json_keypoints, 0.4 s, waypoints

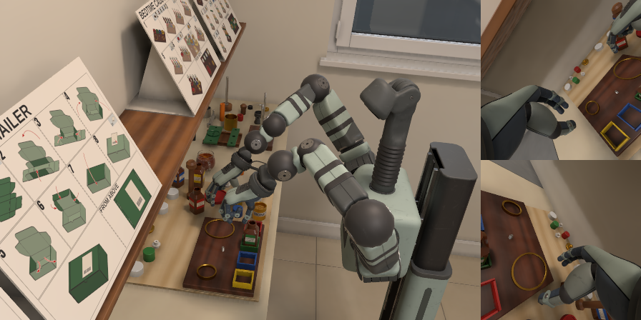R 487 -53 116, -3 2 -100, 90 44 -1, 64, tips 12 1 105, 20 78 106, 5 77 105, -8 34 55. L 419 184 231, -1 0 -100, -100 4 1, 22, tips 13 -22 104, 20 -57 105, 5 -56 106, -9 -34 55. Base. Camera 321 1165 977, 9 -86 -51, -99 -14 6
{"right": {"points": [489.7, -55.1, 235.7, 448.9, -71.4, 116.3, 524.3, -34.1, 115.2], "thumb": [12.2, 0.9, 104.7], "index": [19.9, 77.7, 105.8], "middle": [5.1, 77.5, 105.4], "ring": [-8.2, 33.8, 55.2]}, "left": {"points": [420.0, 184.4, 351.5, 398.3, 185.0, 231.6, 440.4, 183.3, 231.4], "thumb": [12.8, -21.7, 104.5], "index": [20.0, -56.5, 105.4], "middle": [5.4, -56.3, 105.6], "ring": [-8.7, -33.6, 55.3]}, "base": [0.0, 0.0, 0.000]}

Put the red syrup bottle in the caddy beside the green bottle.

{"right": {"points": [588.0, -124.3, 224.4, 557.6, -154.4, 104.7, 615.1, -93.3, 104.2], "thumb": [12.3, 0.8, 104.7], "index": [19.9, 77.9, 105.8], "middle": [5.1, 77.7, 105.4], "ring": [-8.2, 33.6, 55.0]}, "left": {"points": [420.0, 184.2, 351.5, 398.2, 184.8, 231.7, 440.2, 183.1, 231.4], "thumb": [12.8, -21.8, 104.5], "index": [20.0, -57.3, 105.2], "middle": [5.4, -56.2, 105.7], "ring": [-8.7, -33.5, 54.5]}, "base": [0.1, -0.1, 0.000]}
